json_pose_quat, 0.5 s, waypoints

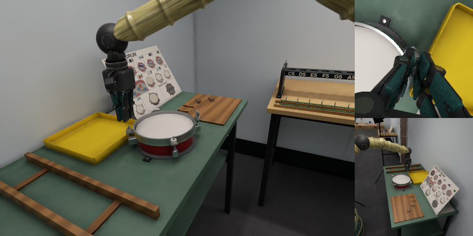R 937 -14 129, 0 0 -100, 100 5 0, 9. Base. Camera 491 482 417, 41 -80 -44, -90 -43 -6
{"arm": {"position": [0.937, -0.014, 0.129], "rotation": [0.000, 0.688, 0.726, 0.003], "gripper": 0.009}, "base": [0.000, 0.000, 0.000]}

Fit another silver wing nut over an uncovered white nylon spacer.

{"arm": {"position": [0.934, -0.015, 0.108], "gripper": 0.000}}
